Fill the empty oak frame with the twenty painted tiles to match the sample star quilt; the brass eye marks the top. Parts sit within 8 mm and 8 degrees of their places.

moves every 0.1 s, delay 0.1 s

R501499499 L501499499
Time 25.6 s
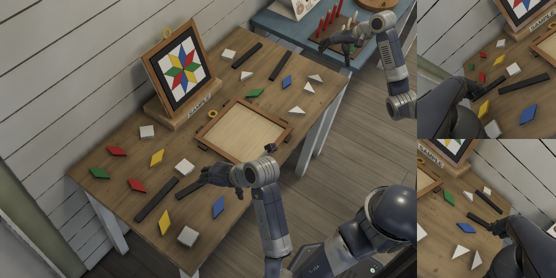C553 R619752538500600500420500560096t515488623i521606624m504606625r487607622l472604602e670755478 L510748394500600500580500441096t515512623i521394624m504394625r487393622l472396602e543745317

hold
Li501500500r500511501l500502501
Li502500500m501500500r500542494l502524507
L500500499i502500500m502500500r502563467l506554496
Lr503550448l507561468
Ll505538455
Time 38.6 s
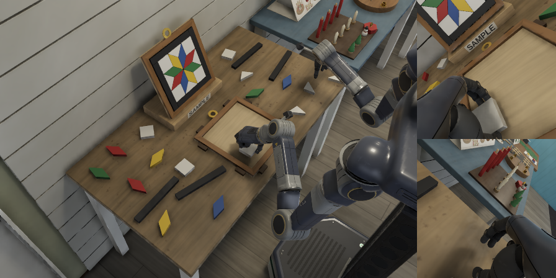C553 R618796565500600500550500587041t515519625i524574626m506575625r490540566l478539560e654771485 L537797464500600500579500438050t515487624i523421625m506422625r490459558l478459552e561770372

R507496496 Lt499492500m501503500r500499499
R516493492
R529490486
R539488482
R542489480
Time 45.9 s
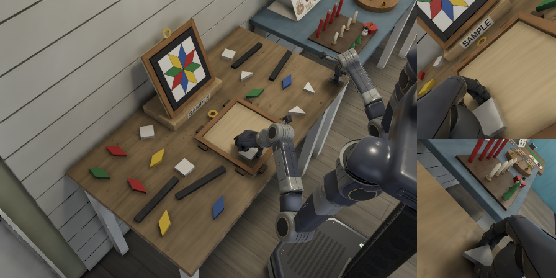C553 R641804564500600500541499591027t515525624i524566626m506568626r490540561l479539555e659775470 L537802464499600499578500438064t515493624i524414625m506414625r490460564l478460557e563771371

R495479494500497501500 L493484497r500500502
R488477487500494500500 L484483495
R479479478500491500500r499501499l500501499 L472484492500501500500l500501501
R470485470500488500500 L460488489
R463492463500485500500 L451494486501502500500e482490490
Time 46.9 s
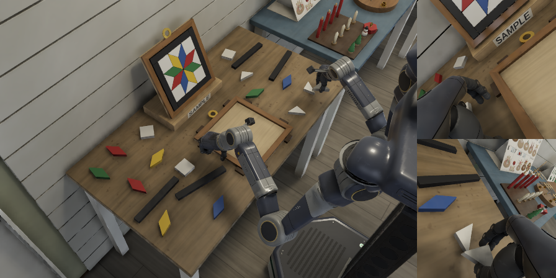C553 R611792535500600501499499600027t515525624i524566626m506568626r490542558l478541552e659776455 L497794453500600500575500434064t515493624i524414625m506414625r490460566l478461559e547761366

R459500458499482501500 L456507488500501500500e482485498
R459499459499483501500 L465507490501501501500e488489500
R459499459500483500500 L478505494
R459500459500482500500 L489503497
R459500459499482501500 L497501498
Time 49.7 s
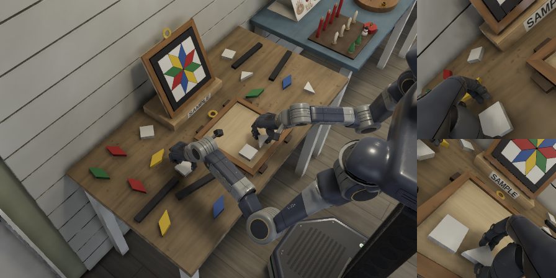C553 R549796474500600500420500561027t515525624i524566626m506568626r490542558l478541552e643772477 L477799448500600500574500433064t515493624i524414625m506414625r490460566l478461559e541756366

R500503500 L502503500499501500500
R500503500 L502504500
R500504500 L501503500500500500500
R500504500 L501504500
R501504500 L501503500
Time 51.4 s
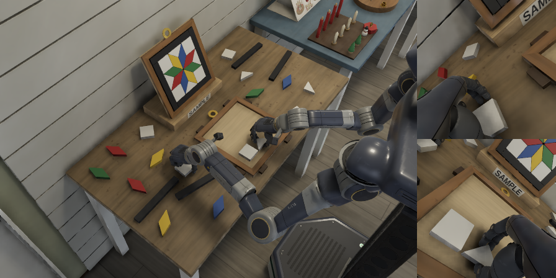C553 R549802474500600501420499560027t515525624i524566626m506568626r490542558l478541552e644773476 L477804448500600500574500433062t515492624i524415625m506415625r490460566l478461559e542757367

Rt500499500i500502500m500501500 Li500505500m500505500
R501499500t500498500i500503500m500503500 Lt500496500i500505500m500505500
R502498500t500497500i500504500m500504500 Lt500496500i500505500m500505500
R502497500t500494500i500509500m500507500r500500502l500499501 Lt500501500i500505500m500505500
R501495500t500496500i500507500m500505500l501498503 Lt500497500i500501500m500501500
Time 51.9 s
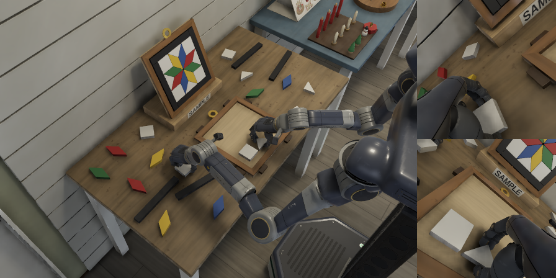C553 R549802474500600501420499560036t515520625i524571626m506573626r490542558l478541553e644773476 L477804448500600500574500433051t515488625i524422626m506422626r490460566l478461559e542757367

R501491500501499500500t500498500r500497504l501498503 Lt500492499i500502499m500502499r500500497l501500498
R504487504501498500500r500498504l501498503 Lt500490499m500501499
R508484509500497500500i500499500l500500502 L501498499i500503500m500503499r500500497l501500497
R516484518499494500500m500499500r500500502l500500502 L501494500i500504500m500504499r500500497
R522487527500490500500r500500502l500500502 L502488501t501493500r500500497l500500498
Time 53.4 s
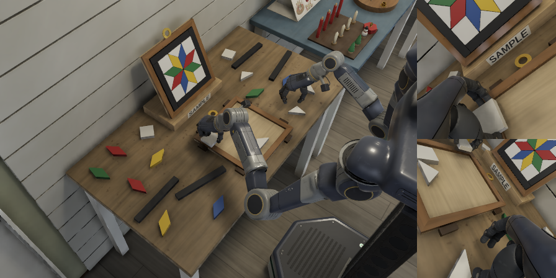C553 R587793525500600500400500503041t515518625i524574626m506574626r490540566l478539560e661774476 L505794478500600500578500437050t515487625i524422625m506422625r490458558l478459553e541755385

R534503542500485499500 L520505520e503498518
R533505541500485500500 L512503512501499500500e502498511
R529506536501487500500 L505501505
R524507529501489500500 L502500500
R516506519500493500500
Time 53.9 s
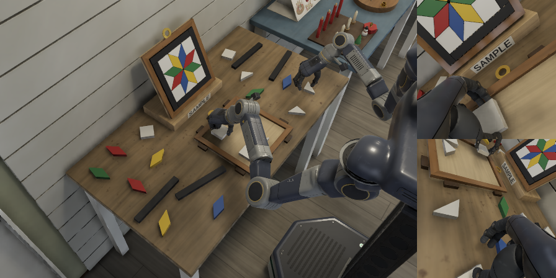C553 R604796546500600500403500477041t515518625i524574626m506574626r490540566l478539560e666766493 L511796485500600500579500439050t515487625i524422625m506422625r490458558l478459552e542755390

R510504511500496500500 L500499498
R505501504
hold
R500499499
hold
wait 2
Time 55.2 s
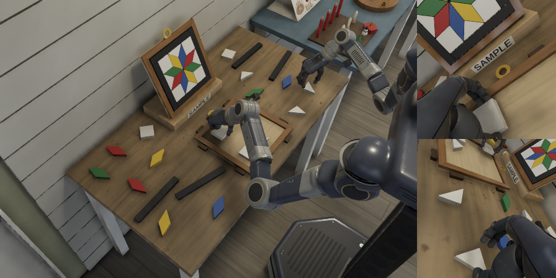C553 R606797549500600500403500474041t515518625i524574626m506574626r490540566l478539560e666765495 L510796485500600500579500438050t515487625i524422625m506422625r490458558l478459552e542755390

R501500499
R501502499 L500501499499500500500
R501503498 L500502500
R500503498 L500502500499501499500
R500503499500500499500 L500503499
R501503498 L500503499
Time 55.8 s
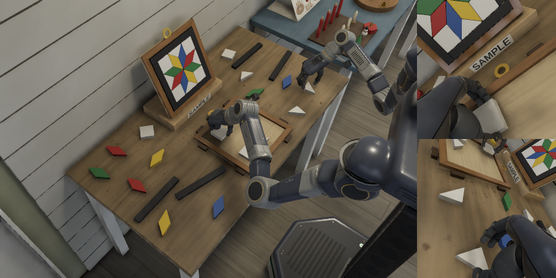C553 R606799549500600500403500474041t515518625i524574626m506574626r490540566l478539560e666765494 L510797485501600499578498438050t515487625i524422625m506422625r490458558l478459552e541754391

R501502498 L500504499
R500503499 L500504499
R500503499 L500504499
R500503499 L500504499
R501503499 L501504498
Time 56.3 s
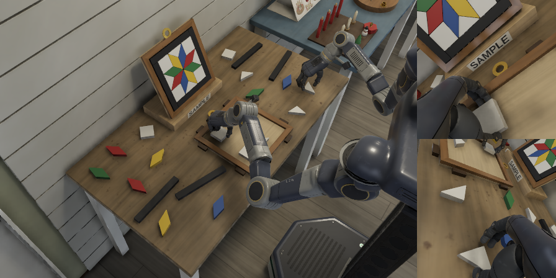C553 R606801549501600500403501474041t515518625i524574626m506574626r490540566l478539560e666766494 L510800485501600499578498438050t515487625i524422625m506422625r490458558l478459552e542755391

R501504498 L501504498
R500504498 L500503499
R500503499
R500502499
hold
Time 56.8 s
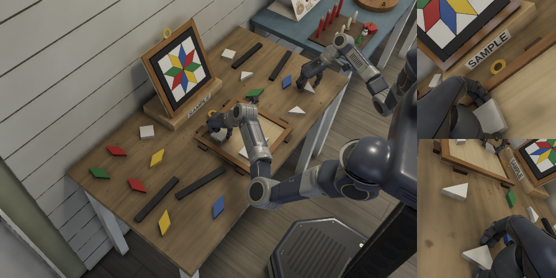C553 R606804549501600500403501474041t515518625i524574626m506574626r490540566l478539560e666766493 L510802485501600499578498438050t515487625i524422625m506422625r490458558l478459552e542755391

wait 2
Rt500505500i500492500m500494500 Lt500496500i500502500m500502500
Lt501500500i500501500m500501500
R500500499t500505500i500492500m500494500 Lt500501500i500498500m500498500
Rt500505500i500492500m500494500 Lt500503500i500497500m500497500
Rt500500499i500492500m500494500 Lt500504500i500496500m500496500
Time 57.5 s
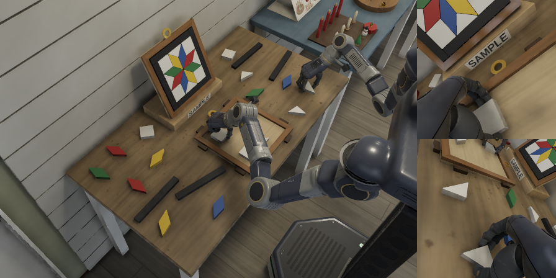C553 R606804549501600500403501474029t515523625i524566626m506568626r490540566l478539560e666766493 L510802485501600499578498438053t516489625i524421625m506421625r490458558l478459552e542755391

R501499499t500503499i499496499m500499499 Lt500504500i500494500m500495500r500500502l500500502
Rt501508498i499497498m500498498r500500498l501500498 Lm500496500r500500503l500500503
Rt501511498r500500497 Lt500501500m500497500r500501504l500500503
Ri499496498r500500497l501500497 Lr500500503
Rm500497499r500500497 Lr500500502l501502503
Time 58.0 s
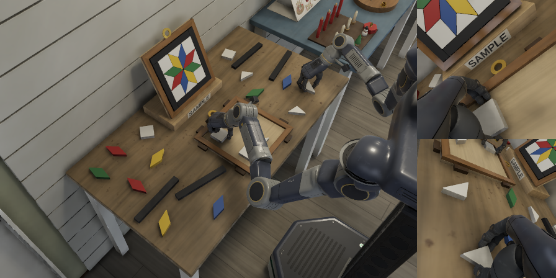C553 R606804549501600500403501474027t515524624i524564626m506567625r490540564l479539558e666766493 L510802485501600499578498438063t515493625i524414625m506415625r490459561l478459555e542755391

Rt501508499r500500497l500500498 L500498498r500500502l501502503
Ri499495499r500500497l500500498 Lr500500502l501501503
L501496499r500500502
Rr500501498l500501498 L501493499l500500501
L499489496500501500500r500501501
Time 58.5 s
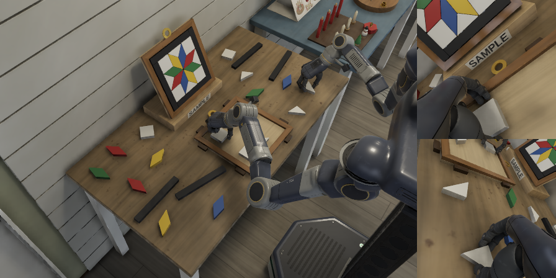C553 R606804549501600500403501474027t515524624i524564626m506567625r490540560l479539555e666766493 L510800485501600499578498438064t515493625i524414625m506414625r490458565l479461559e542755391

L495486491500503500500r500501501
R500496499r499501498l500501499 L489485482501508500500
R500491499 L482487471501513500500
R499485495500499500500 L473491463500517500500e492499466
R497479490500498500500 L464496458500521500500e490494465
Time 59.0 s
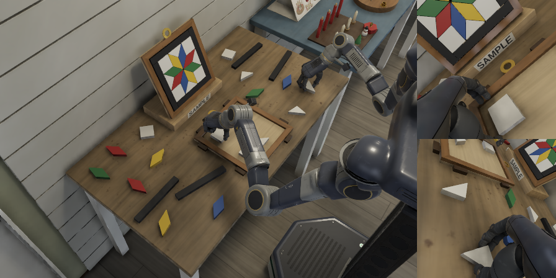C553 R606802549501600500404501474027t515524624i524564626m506567625r490542558l478541553e666766494 L504794475501600499568499427064t515493625i524414625m506414625r490459566l479461559e540756379

R493478481500495500500 L455500461501524500500e487488472
R489481469500492500500 L447503469501524500500
R485487458500490500500 L447504481500522500500
R482494449500488500500 L453504495501520501500
R480499444499486500500 L465503503501515501500
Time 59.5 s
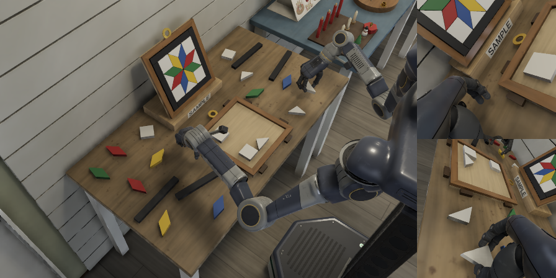C553 R601792533501600501408501461027t515524624i524564626m506567625r490542557l478541553e664769488 L478795460501600499532499405064t515493625i524414625m506414625r490459566l479461559e530745376

R480500443499485500500e496508482 L478502505501510501500
R480499443500485500500e496507484 L490501503500505501500
R480499443500486501500e494506484 L497500500500502501500
R480501442499486501500
R480502443499486500500
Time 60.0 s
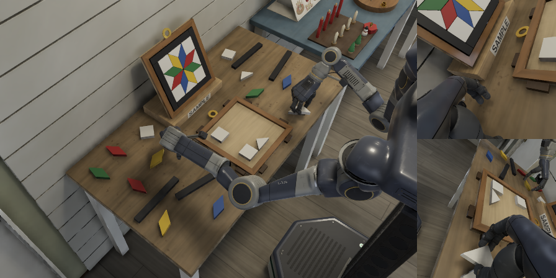C553 R589792501500600501422501437027t515524624i524564626m506567625r490542557l478541553e661773477 L468796461500600500519500402064t515493625i524414625m506414625r490459566l479461559e528739383

R481502447499487500500
R484503455500488500500
R489503466500491501500 L502499500
R493501478499495501500
R497500488499497500500
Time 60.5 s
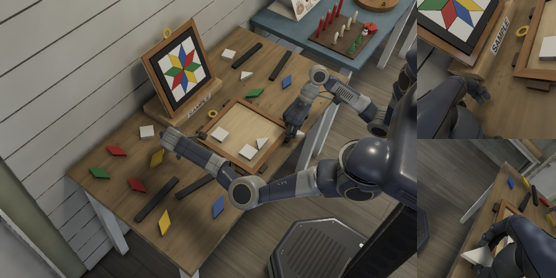C553 R580794477500600501437500422027t515524624i524564626m506567625r490542557l478541553e658774475 L468796461500600500519500402064t515493625i524414625m506414625r490459566l479461559e528740383

hold
R501500499500500501500
R501500500
hold
hold
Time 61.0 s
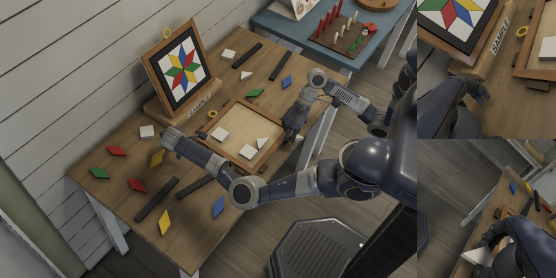C553 R580794475500600500439500421027t515524624i524564626m506567625r490542557l478541553e658774474 L469796461500600500519500402064t515493625i524414625m506414625r490459566l479461559e528740383

hold
R502500501 L502499500
hold
hold
hold
B503500500
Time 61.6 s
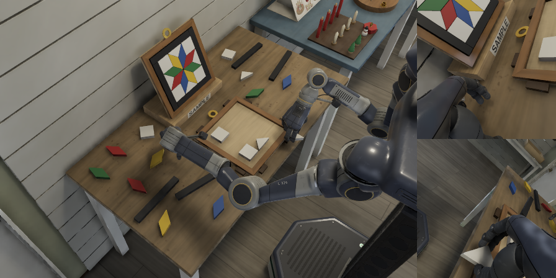C553 R580794475500600500439500421027t515524624i524564626m506567625r490542557l478541553e658774474 L469796461500600500519500402064t515493625i524414625m506414625r490459566l479461559e528740383

B511500500
R500500501 B522500500
L499501502 B533500500
B542500499
B547500499
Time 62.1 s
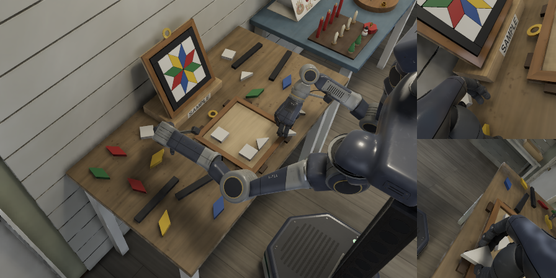C553 R567794486500600500439500421027t515524624i524564626m506567625r490542557l478541553e647774483 L456796472500600500519500402064t515493625i524414625m506414625r490459566l479461559e517740392

B548500500
B547500500
R503498498500500500500 B543500500
B536500500
B526500500
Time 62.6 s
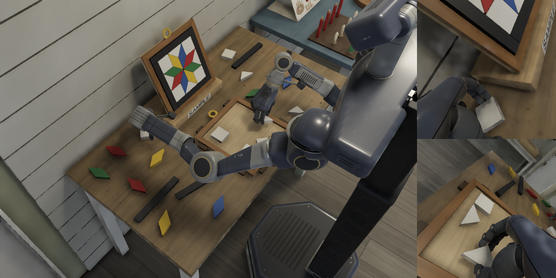C553 R549794500500600500439500421027t515524624i524564626m506567625r490542557l478541553e628774498 L438796486500600500519500402064t515493625i524414625m506414625r490459566l479461559e498740407

B515500499
hold
hold
hold
hold
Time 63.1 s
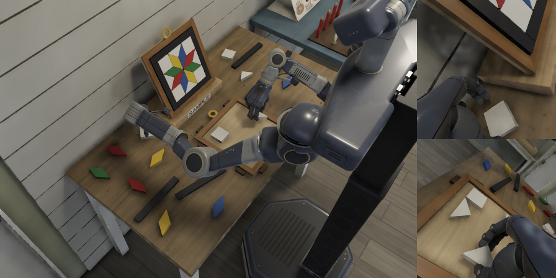C553 R547794501500600500438500421027t515524624i524564626m506567625r490542557l478541553e625774500 L436795487500600500518501402064t515493625i524414625m506414625r490459566l479461559e495740409

hold
hold
hold
R502499498
hold
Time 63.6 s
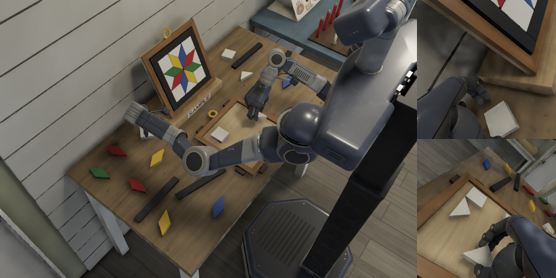C553 R547794502500600500438500421027t515524624i524564626m506567625r490542557l478541553e625774500 L436796488500600500518500402064t515493625i524414625m506414625r490459566l479461559e495740409

hold
L501500500
R500502500 L500502500
R499504500501500500500 L500503500
R499504499 L500503500
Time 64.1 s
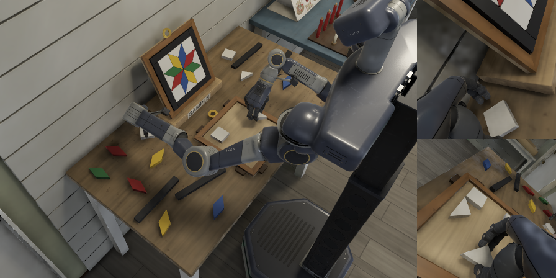C553 R546795502500600501438500421027t515524624i524564626m506567625r490542557l478541553e625774500 L435797488500600500519500402064t515493625i524414625m506414625r490459566l479461559e495740410

R500503499 L501503500
R500503499501500500500 L501503499
R500504500 L500504499
R499504500501499499500 L500504500
R500504500 L500503500
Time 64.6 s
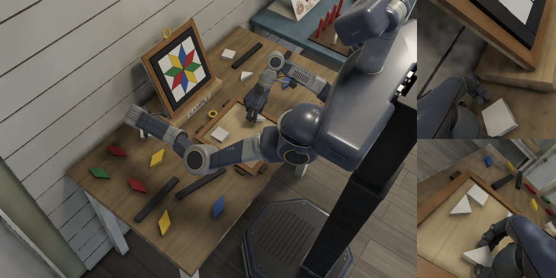C553 R546797501501600502439502421027t515524624i524564626m506567625r490542557l478541553e625774500 L435799488500600500518500402064t515493625i524414625m506414625r490459566l479461559e495740411

R500504499 L500503500
R501504499 L501503500
R501504500 L502503499
R501504500 L502503499
R501504500 L501503500
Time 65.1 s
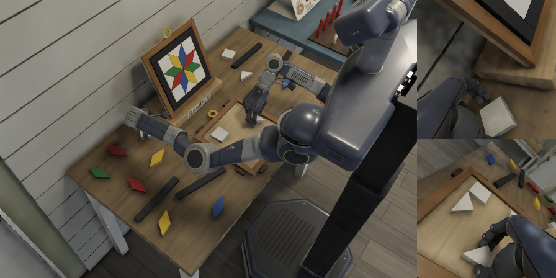C553 R545800501501600502439503421027t515524624i524564626m506567625r490542557l478541553e625774499 L435802488500600500518500402064t515493625i524414625m506414625r490459566l479461559e495740412

R501504500 L502503500
R501505499 L501503499
R501504499 L501503499
hold
hold
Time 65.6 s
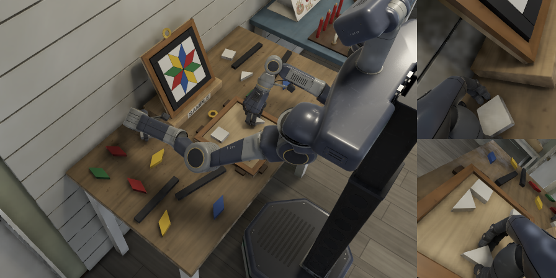C553 R545802501501600502439502421027t515524624i524564626m506567625r490542557l478541553e625775498 L435804488500600500518500402063t515493625i524414625m506414625r490459566l479461559e496740413

Rt501507499m500498500r500501500 Lt500498500i500503500m500502500
Rt500503500i500498500m500499500 L501500499t500496500i500505500m500505500
Rt500499500i500501500m500501500r500499500 Li500505500
R501499500t500498500i500502500m500502500r500499500 Lt499496500i500505500m500505500
R501498500t500497500i500503500m500503500 L502499500t499496500i500505500m500505500
R501497500t500496500i500504500m500504500 Lt500496500i500505500m500505500
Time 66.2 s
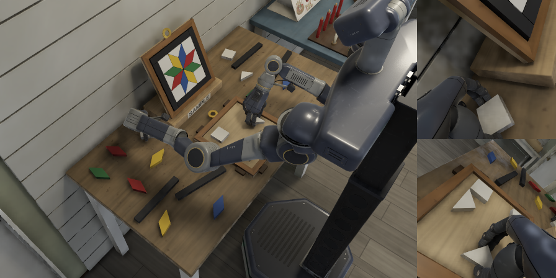C553 R545801502501600502439503421032t515521625i525567626m506570625r490541558l478541553e625775498 L435804488500600500518500402052t515488625i524422625m506422625r490459566l479461559e496740414

R501495499t500491500i500513500m500510500r500500502l500499502 Lt500501500i500500501m500501500
R501492500t500486500i499518500m500515500r500500504l500499504 Lt501496500i500501500m500501500
R500487505500502500500t500490500i499515499r500499503l500500503 Lt501492499i500503499m500502499r500500497l501500497
R498484512500505500500i499507499r500500502l500500503 L501498499
R495486525500510501500r500500502 L501494499t500492499i499504499m500504499r500500497
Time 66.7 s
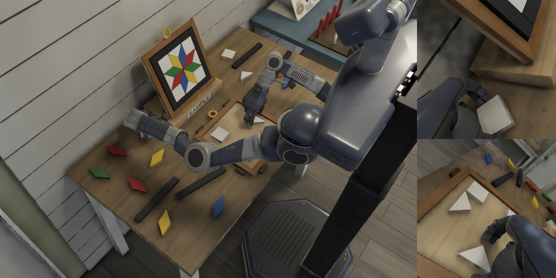C553 R545796504501600502436503423062t514508625i524585625m506585625r490541561l478540556e624774502 L435804488500600500518500402051t515487624i524422625m506422625r490459563l479461557e496740413

R493489537500514501500r500500502 L502488499i499505500r500500497l500500498
R490493547500518501500r500500502l501500501 L505481495500501500500l500500498
R488497554500520501500m501501500r500500502 L509478490500502499500r500500497l500499498
R488499558500521501500r500500502 L516479480500504500500
R488500559500522500500r500500502l500499501 L524483471500506500500r500499498l500499498e506513463
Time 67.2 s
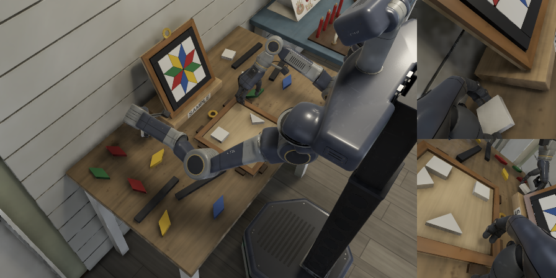C553 R538793531501600501414501449063t514508625i523586625m506586625r490541565l478540558e622770513 L438795484499600500515500401050t515487624i523422625m506422625r490459560l479460554e496743404

R487500558500522500500 L532490463500507499500e512517459
R487499558500522501500 L538496459499508499500e520521460
R487499558501522501500l501500501 L542499459499509499500r499499499l500499499e525522463
R487500559501522501500 L544500461500510499500e529521467
R487501559501522501500 L546500464500510499500e532520471
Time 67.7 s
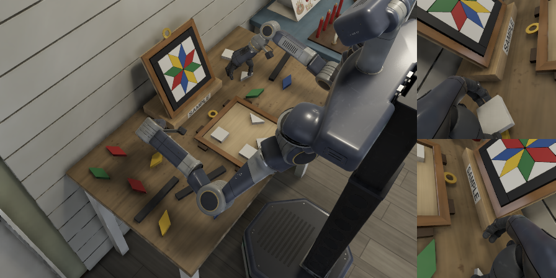C553 R530793563501600500401501488063t514508625i523586625m507586625r490541566l479539560e616762526 L459792463499600500500500400050t515488624i523422625m506422625r490458558l478459552e508755382

R487501559501523501500 L549500467499510499500e534519476
R488504558501523500500 L553500472499510499500e536519482
R488506556501521500500 L555500478500510499500e539519487
R489507550501519501500 L557500485500510499500
R491508542501516501500 L558500491499510499500
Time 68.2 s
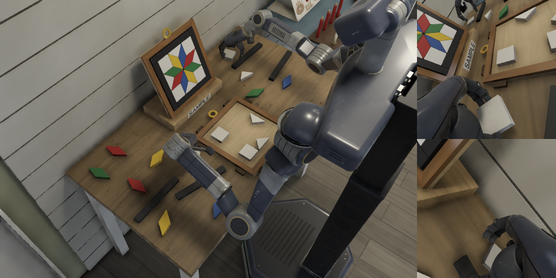C553 R523795594500600499404500529063t514508625i523586625m507586625r490541566l479539560e604750537 L488792449499600501482500402050t515488624i523422625m506422625r489458558l478459552e531766373

R494507528501511500500 L559500499499510499500
R497505516501507500500 L558501507499510499500e535513510
R500503507 L557500515499510499500e528509511
L555500521500510499500e520507511
L552500526500510499500e506504507
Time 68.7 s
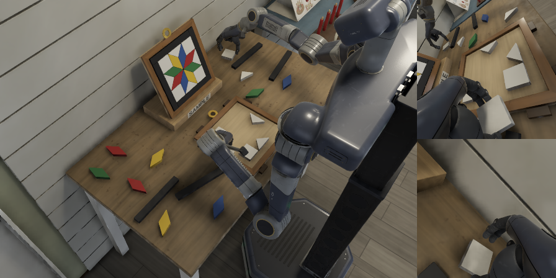C553 R521798603500600499408500540063t514508625i523586625m507586625r490541566l479539560e599744539 L521792457500600500463500407050t515488624i523422625m506422625r489458558l478459552e550773378

L550500529500510499500e492501506
R500499499 L546500533500509499500
L541500535500508500500
L535502531500507500500
L528503524500506500500e490500516
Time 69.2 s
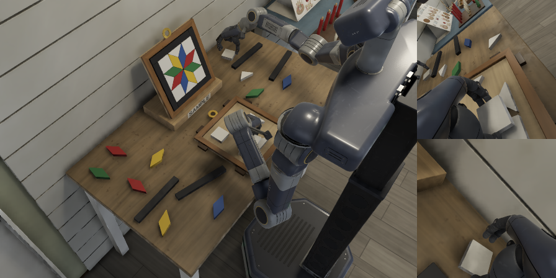C553 R521798603500600500408500540063t514508625i523586625m507586625r490541566l479539560e599744539 L542792474500600499449499414050t515488624i523422625m506422625r489458558l478459552e550775390

L523503521501506500500e465494506
R500499498 L521503523501506499500e455491509
L522505527501506499500e461491519
L522505526501505500500e472492523
L517504519501504500500
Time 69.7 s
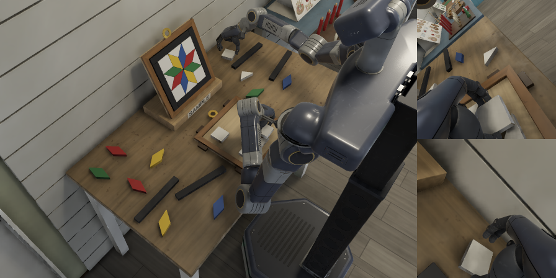C553 R520798603500600500408500540063t514508625i523586625m507586625r490541566l479539560e599744539 L555795489500600498440499420050t515488624i523422625m506422625r489458558l478459552e531771398

L510502511
hold
hold
hold
hold
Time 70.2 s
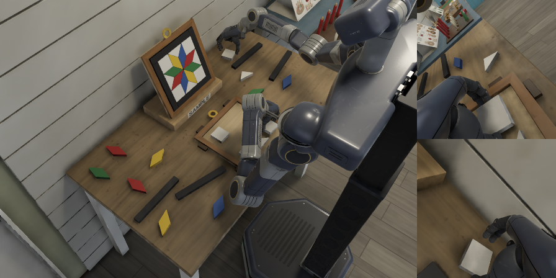C553 R521798603500600500408500540063t514508625i523586625m507586625r490541566l479539560e599744539 L556796491500600499439499421050t515488624i523422625m506422625r489458558l478459552e529770400

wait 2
R500498498
L500500498
hold
L500500499
hold
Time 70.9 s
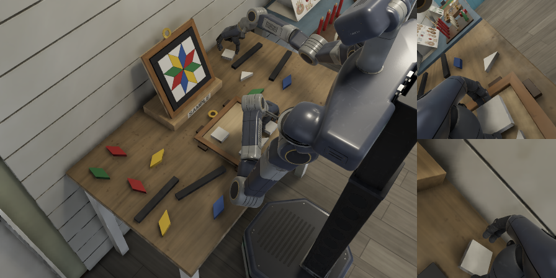C553 R521798603500600500408500540063t514508625i523586625m507586625r490541566l479539560e599744539 L556796491500600499439500421050t515488624i523422625m506422625r489458558l478459552e529771400

hold
R500500498 L500501499501500500500
R500502497 L500502498
R500504497 L501503498501501500500
R499504498 L501503499501501499500
R499503498 L500504499
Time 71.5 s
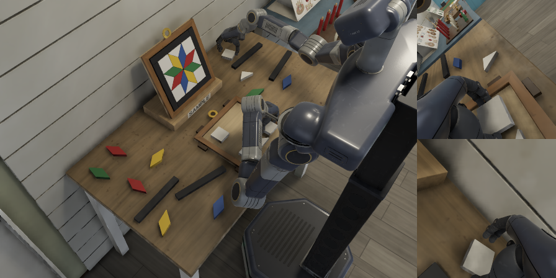C553 R520800603500600500408500540063t514508625i523586625m507586625r490541566l479539560e598744539 L557797491501600501438501421050t515488624i523422625m506422625r489458558l478459552e531771399

R500502498 L500505498
R501503498 L500505498t499492500i501504500
R501503498 L500504499
R500503498 L500504499
R500503499 L501504499
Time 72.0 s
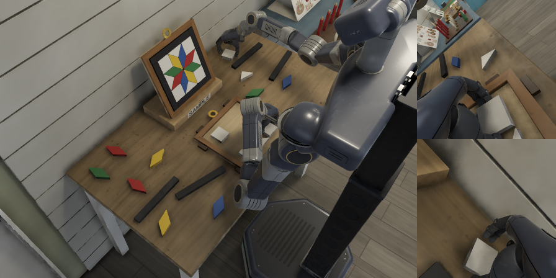C553 R520802603500600500408500540063t514508625i523586625m507586625r490541566l479539560e598745538 L556800490501600501438501421050t514488625i525423626m506422625r489458558l478459552e533772398

R500503499 L501504499
R501503498 L500504498
L500503498
R501500499 Lt502492499i499503499
hold
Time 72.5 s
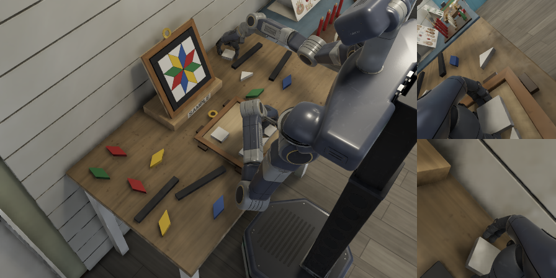C553 R520804603500600500408500540063t514508625i523586625m507586625r490541566l479539560e598745538 L556802490501600501438501421050t514488625i525423626m506422625r489458558l478459552e534772398

hold
Rt501502500i500497500m500497500 Lt501494500
Rt501504500i500495500m500495500 Lt500497500i500501500m500502500
Rt500504500i500495500m500495500 Lt500501500i500499500m500499500
Rt500504500i500495500m500495500 Lt500502500i500498500m500498500
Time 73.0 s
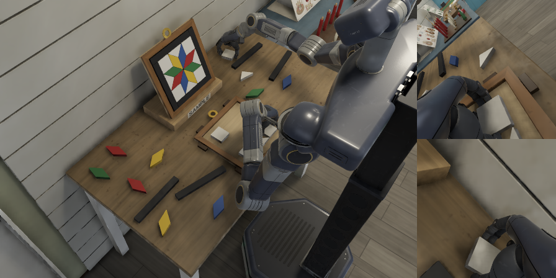C553 R520804603500600500408500540054t515511625i523581625m507581625r490541566l479539560e598744538 L556802490501600501438501421052t514489624i524421625m506421625r489458558l478459552e534772398

Rt500504500i500495500m500495500 Lt500503500i500497500m500497500
Rt500504500i500495500m500495500 Lt500504500i500496500m500496500
Rt500501500i501500500m500499500 Lt500502500i500495500m500496500r500501502l500501501
Rt500506499i500499500m500498499r500500499l500500499 Lr501502503
Rt500508499i500498500r500500497l500500497 Lt501499500r501503504l501502503
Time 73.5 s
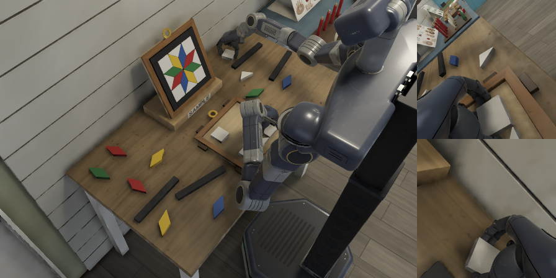C553 R520804603500600500408500540051t515512625i524579625m507579626r490541566l479539559e598744538 L556802490501600501438501421061t514492624i524416625m506416625r490459559l478460553e534772398

Rt500508499i499496500m499496499 Lr500502503l501502503
Rm499495499r500500497l501500497 L500499499r500500502l501501505
Ri500495499r500500497 L500498499r500500502
Rl500500498 L500497499r500500502
Rt501508500r500500497l500500498 L501495499r500500502l500500501
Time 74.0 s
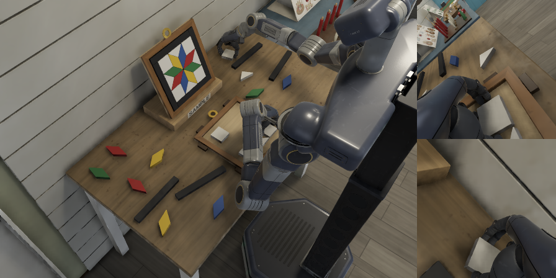C553 R520804603500600500408500540050t515513624i524578625m506578625r490540561l479540555e598744538 L556801490501600501438501421060t515491624i524416625m506416625r490461564l479461559e533772398

L501493498l500500501
Ri499497500r500501498l500501498 L499489495501501500500r500499501
L495485490501503500500r500499501
R500495498 L489485480500505500500r500499501
R500490498r500501499l500501499 L483488470500508501500e500499484
